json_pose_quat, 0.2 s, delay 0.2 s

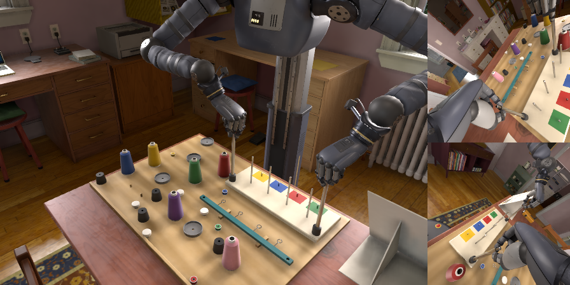R 315 32 220, -1 0 -100, -15 99 0, 0, tips 14 37 124, 17 57 125, 6 44 66, -10 40 58, -21 40 53. L 353 368 219, -1 1 -100, -81 58 1, 0, tips 15 -35 123, 16 -56 125, 6 -43 71, -10 -41 63, -21 -39 57. Base. Camera 1048 582 746, -65 -56 -52, -65 76 -1
{"right": {"position": [0.315, 0.032, 0.220], "rotation": [0.003, 0.073, -0.997, 0.001], "gripper": 0.000, "thumb": [0.014, 0.037, 0.124], "index": [0.017, 0.057, 0.125], "middle": [0.006, 0.044, 0.066], "ring": [-0.010, 0.040, 0.058], "little": [-0.021, 0.040, 0.053]}, "left": {"position": [0.353, 0.368, 0.219], "rotation": [0.001, 0.457, -0.889, -0.006], "gripper": 0.000, "thumb": [0.015, -0.035, 0.123], "index": [0.016, -0.056, 0.125], "middle": [0.006, -0.043, 0.071], "ring": [-0.010, -0.041, 0.063], "little": [-0.021, -0.039, 0.057]}, "base": [0.000, 0.000, 0.000]}

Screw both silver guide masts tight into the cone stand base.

{"right": {"position": [0.313, 0.033, 0.220], "rotation": [0.002, -0.292, -0.956, 0.001], "thumb": [0.017, 0.048, 0.120], "index": [0.018, 0.049, 0.122], "middle": [0.006, 0.044, 0.063], "ring": [-0.010, 0.041, 0.056], "little": [-0.021, 0.041, 0.052]}, "left": {"position": [0.353, 0.367, 0.220], "rotation": [0.002, 0.102, -0.995, 0.001], "thumb": [0.016, -0.043, 0.121], "index": [0.018, -0.044, 0.121], "middle": [0.006, -0.043, 0.066], "ring": [-0.010, -0.041, 0.058], "little": [-0.021, -0.039, 0.054]}}
